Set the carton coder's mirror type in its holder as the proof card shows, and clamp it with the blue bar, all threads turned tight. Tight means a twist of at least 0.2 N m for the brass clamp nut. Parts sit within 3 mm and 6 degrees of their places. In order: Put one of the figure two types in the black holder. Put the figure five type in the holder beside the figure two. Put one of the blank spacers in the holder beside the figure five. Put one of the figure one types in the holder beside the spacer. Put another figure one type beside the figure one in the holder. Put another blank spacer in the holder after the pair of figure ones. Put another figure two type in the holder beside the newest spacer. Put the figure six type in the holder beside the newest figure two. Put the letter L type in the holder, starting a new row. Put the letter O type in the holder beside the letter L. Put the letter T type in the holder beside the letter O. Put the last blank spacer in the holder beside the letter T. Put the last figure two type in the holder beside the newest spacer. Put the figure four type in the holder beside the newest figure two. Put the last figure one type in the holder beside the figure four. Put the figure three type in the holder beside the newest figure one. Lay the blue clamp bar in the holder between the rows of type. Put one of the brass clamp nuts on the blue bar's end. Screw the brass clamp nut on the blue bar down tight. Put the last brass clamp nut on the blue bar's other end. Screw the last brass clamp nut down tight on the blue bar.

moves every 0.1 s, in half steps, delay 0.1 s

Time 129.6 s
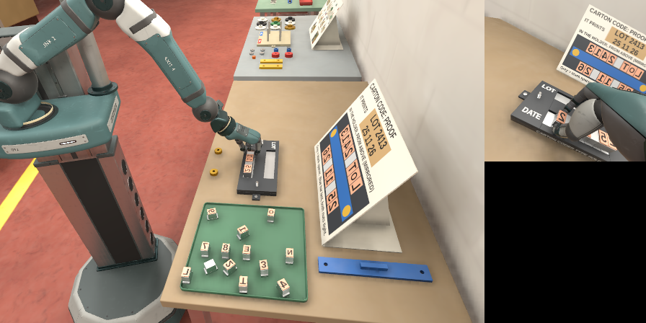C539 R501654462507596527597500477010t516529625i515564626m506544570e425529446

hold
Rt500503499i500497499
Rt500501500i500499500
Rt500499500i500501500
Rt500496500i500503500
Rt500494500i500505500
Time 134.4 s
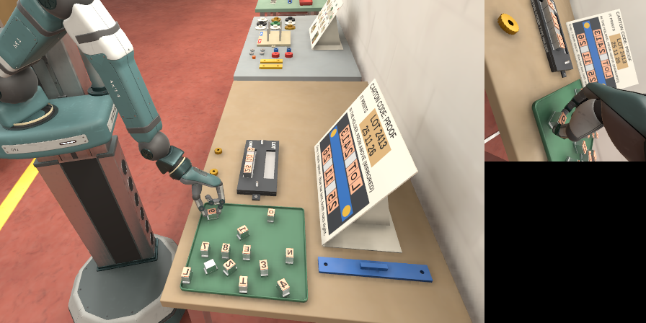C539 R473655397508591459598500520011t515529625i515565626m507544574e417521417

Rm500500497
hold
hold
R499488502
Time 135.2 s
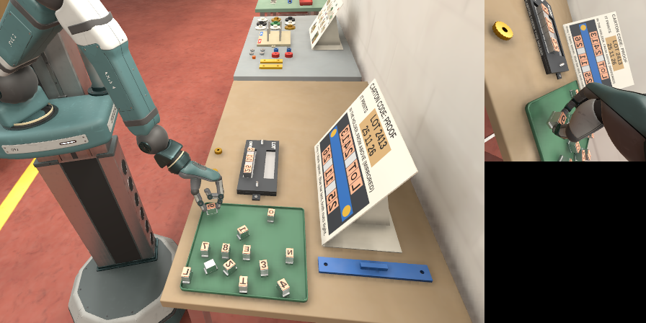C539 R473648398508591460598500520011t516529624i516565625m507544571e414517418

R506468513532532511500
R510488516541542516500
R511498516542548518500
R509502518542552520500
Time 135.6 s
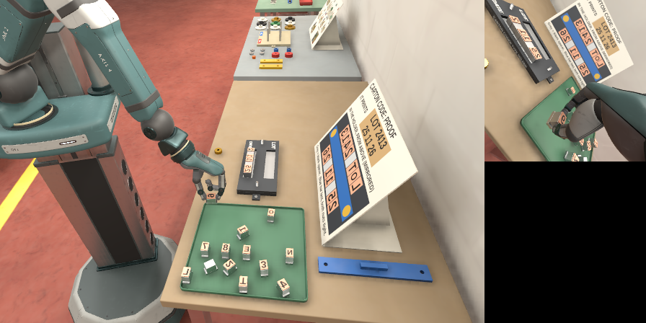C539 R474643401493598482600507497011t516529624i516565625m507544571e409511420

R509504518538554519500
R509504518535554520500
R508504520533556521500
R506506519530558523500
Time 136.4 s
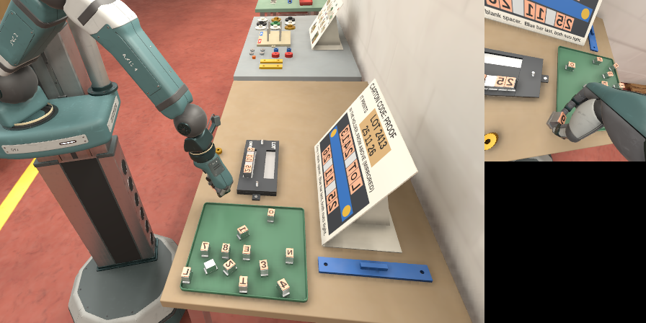C539 R476645411474587541562548438011t516529624i516565625m507544571e414517420

R505506523511560529500
R503506524509560530500
R503506524505560531500
R502506526500560532500
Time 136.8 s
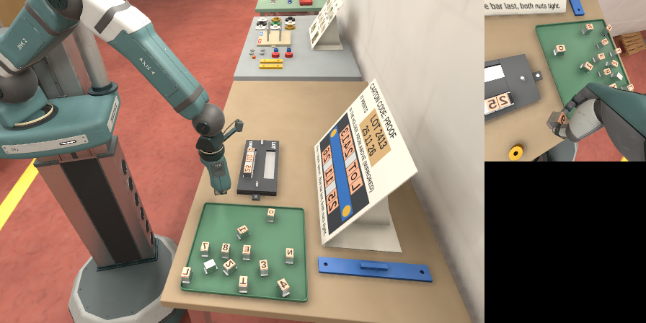C539 R477646417478578559519563424011t516529624i516565625m507544571e419522421

R504506527498558533500
R503504528493558535500
R503504528488556536500
R503502530484556535500
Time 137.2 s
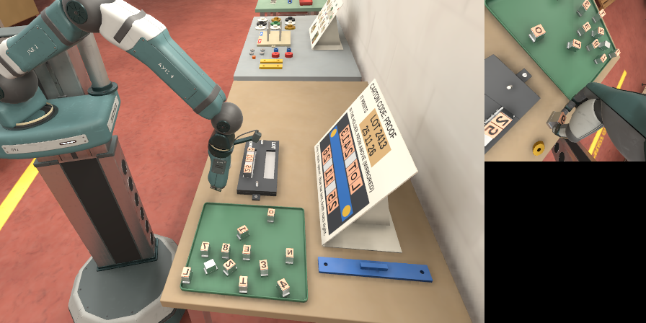C539 R478647422486576564471558424011t516529624i516565625m507544571e424529423

R503502528480554535500
R505502531475552536500
R506504532471548537500
R506504532467546537500
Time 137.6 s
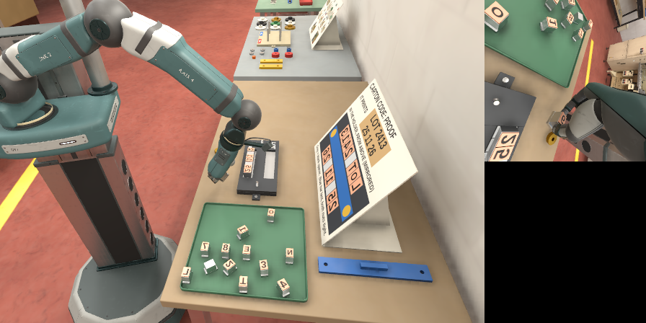C539 R479647429489582556432534436011t516529624i516565625m507544571e429538428

R505504529465542535500
R505514523470532528500
R503524516479520518500
R500532506489510509500
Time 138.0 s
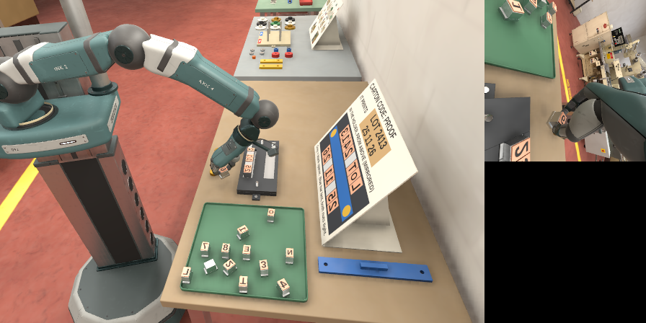C539 R480650434483590540412504453011t516529624i516565625m507544571e435553433

R500534500
R499526497
R501514498500500500500
hold
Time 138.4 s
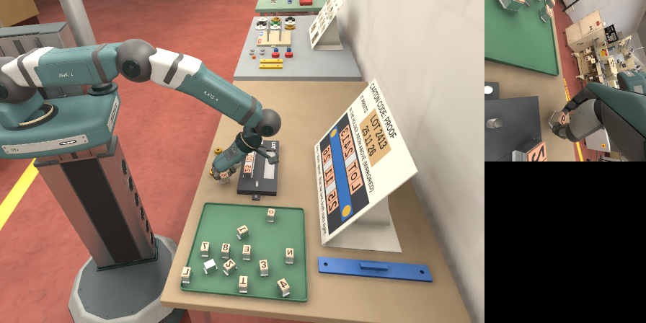C539 R480656434482591537411500455011t516529624i516565625m507544571e436562434

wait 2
Rm500500499
Rt500501500i500499500
Rt500499500i500501500m500500501
Rt500496500i500503500m500500501
Rt500495500i500505500
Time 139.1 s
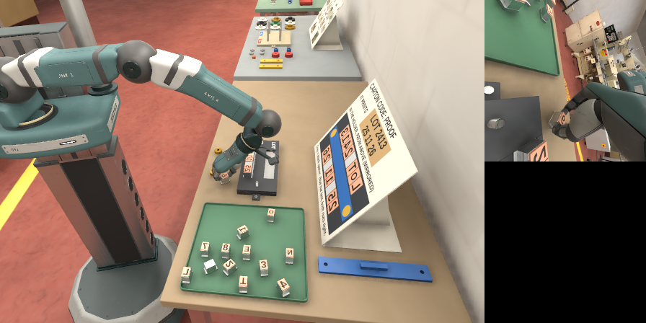C539 R480656434482591537411500455012t515528625i516566625m507544571e436562434

Ri500504500
Ri500502500m500500501
Rm500500502
R500498500
R500486500
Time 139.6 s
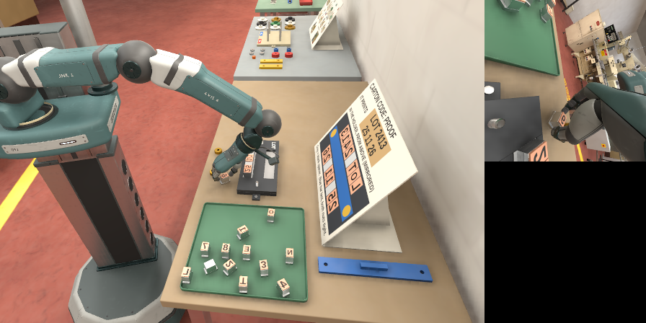C539 R480656434482591537411500455018t515524625i516570625m507544573e436562434

R498472499503496497500t500499500m500500501
R498472499517482487500
R497480497529468476500
R497486495533458471500
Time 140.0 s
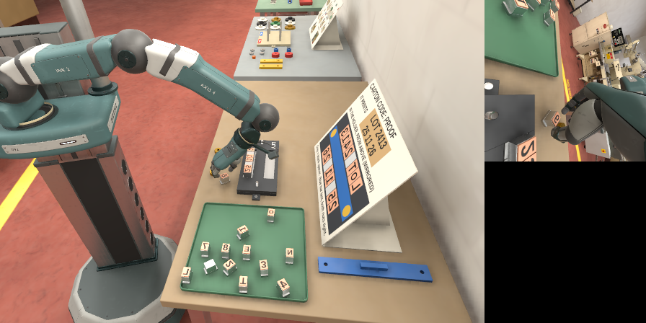C539 R480651434484589543415509448019t515523625i516570625m507544574e435556434

R497490495533454469500i499500500
R499492496530450468500
R501494498528448467500
R500494500523448468500
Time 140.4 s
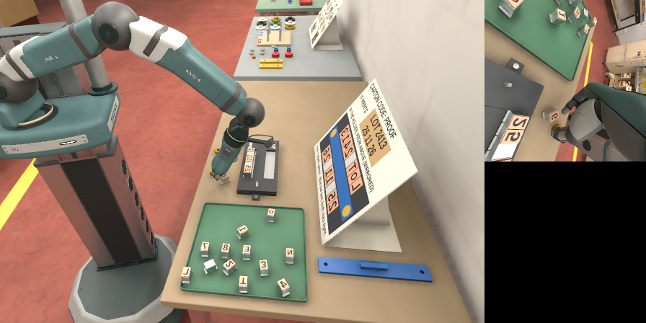C539 R480649434486580558441540430019t515523625i515570625m507544574e431541431

R500496500521446467500
R502498501517444468500
R502500501514444469500
R502500501510442470500
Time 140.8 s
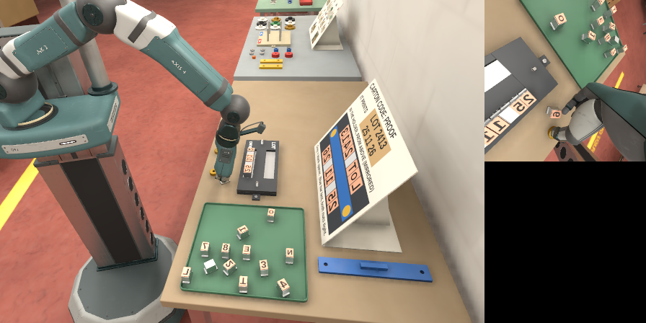C539 R480649434479576562483560422019t515523625i515570625m507544574e427532430

R502498501508442469500
R501498503504442470500
R501500504501440471500
R501500504499440470500
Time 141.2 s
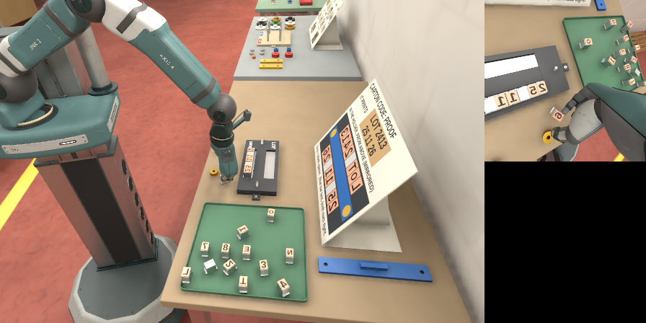C539 R480649434471578555529562427019t515523625i515570625m507544574e423526430

R501500504495440471500
R499500504492440472500
R499502504490440473500
R498502506488442473500
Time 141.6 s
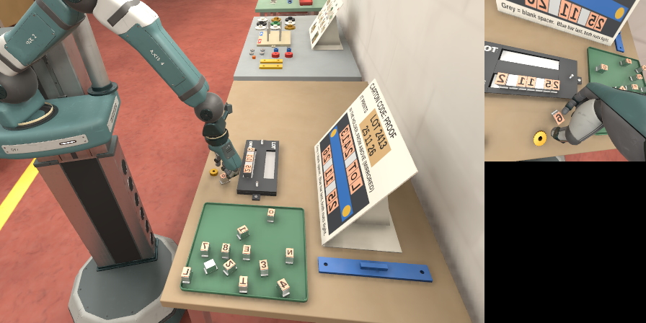C539 R480649434467586538569550447019t515523625i515570625m507544574e420521431

R498500506484442472500
R497500508482442473500
R495502509479442474500
R495502509477444473500
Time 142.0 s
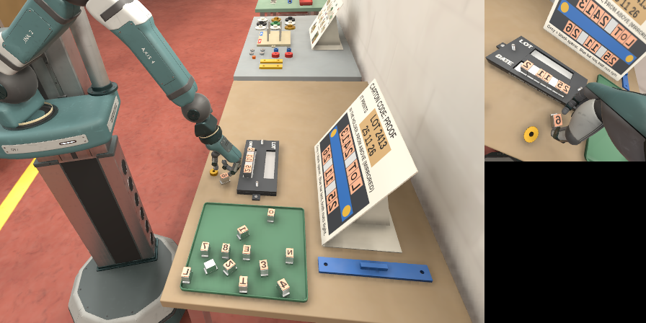C539 R480650434473595514593530477019t515523625i515570625m507544574e418518433

R496502507475446473500
R494504506473446474500
R493504508471446474500
R493504508469448473500
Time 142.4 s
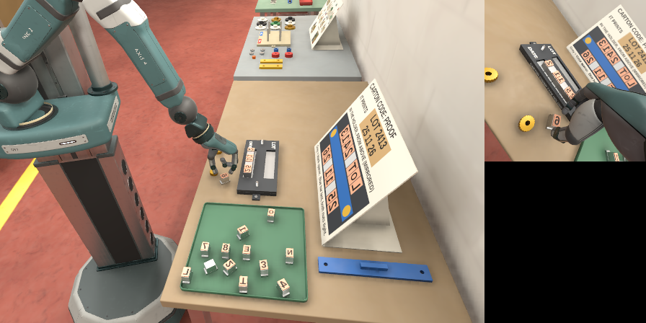C539 R480651435491599488599510512019t515523625i515570625m507544574e417516435

R494506506468454475500
R494516504477468482500
R497526503487482489500
R499526502
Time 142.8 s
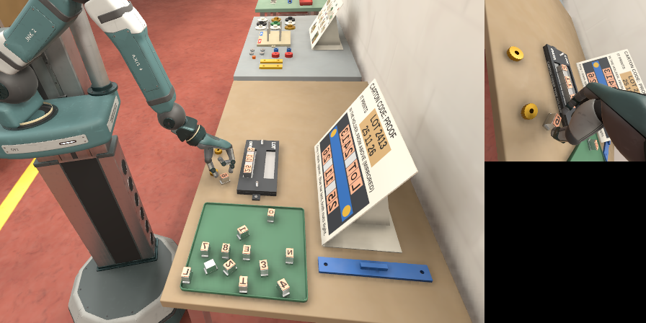C539 R479653435512595470592500539019t515523625i515570625m507544574e418518437

R500518500498498499500t500506500i500495500
hold
Ri500495500
Rt500505500i501494500
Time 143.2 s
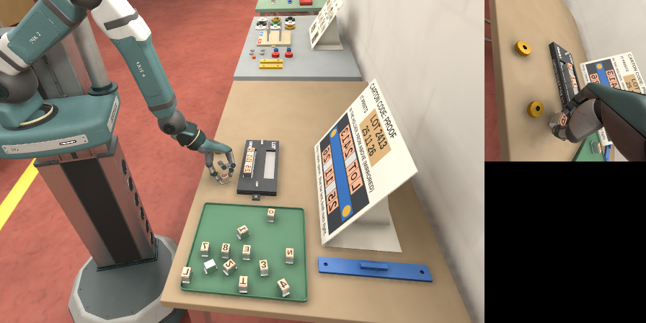C539 R479656435514594469591500540012t515528625i515566626m507544574e420521437

Rt500505500
Rt500502499i500497499
Rm500500498
Rm500500497
hold
